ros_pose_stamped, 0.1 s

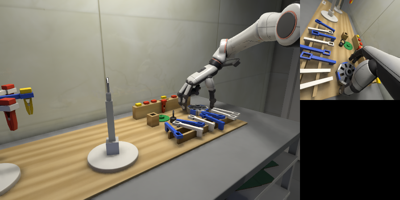R 795 -83 45, -1 0 -100, 25 97 0, 115, tips 22 -2 177, 34 135 178, 9 134 178, -14 57 94, -30 55 85. Base. Camera 64 407 329, 91 -31 -29, -33 -94 -2
pose: {position: {x: 0.7954, y: -0.0831, z: 0.0453}, orientation: {x: -0.126, y: -0.992, z: 0.001, w: 0.003}}
gripper: {position: 0.1151}
thumb: {thumb_x: 0.0216, thumb_y: -0.0018, thumb_z: 0.1769}
index: {index_x: 0.0335, index_y: 0.1353, index_z: 0.1783}
middle: {middle_x: 0.0090, middle_y: 0.1338, middle_z: 0.1780}
ring: {ring_x: -0.0139, ring_y: 0.0568, ring_z: 0.0938}
little: {little_x: -0.0300, little_y: 0.0550, little_z: 0.0846}
base: {forward: 0.0000, left: 0.0000, turn_left: 0.000}

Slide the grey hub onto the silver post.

pose: {position: {x: 0.7956, y: -0.0832, z: 0.0343}, orientation: {x: -0.126, y: -0.992, z: 0.001, w: 0.002}}
gripper: {position: 0.1095}
thumb: {thumb_x: 0.0216, thumb_y: -0.0008, thumb_z: 0.1769}
index: {index_x: 0.0335, index_y: 0.1343, index_z: 0.1783}
middle: {middle_x: 0.0090, middle_y: 0.1328, middle_z: 0.1780}
ring: {ring_x: -0.0139, ring_y: 0.0578, ring_z: 0.0938}
little: {little_x: -0.0301, little_y: 0.0560, little_z: 0.0846}
base: {forward: 0.0000, left: -0.0001, turn_left: 0.000}
